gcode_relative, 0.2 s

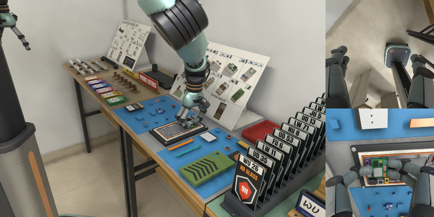R 258 -494 799, 1 2 -100, -66 76 1, 26, tips 0 -21 129, 12 22 131, -12 21 131. L 469 332 1027, 0 0 -100, 0 -100 0, 126, tips 0 75 145, 12 -74 147, -12 -74 147. Base. Camera -541 -486 1283, 88 11 -46, 12 -99 0

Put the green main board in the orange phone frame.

T1 G91 G1 X2.7 Y1.3 Z4.9 A0.0 B0.0 C0.0 S29.3
T1 M100 (thumb) 0.0 -1.0 -0.5
T1 M100 (index) 0.0 1.5 0.0
T1 M100 (middle) 0.0 1.5 0.1
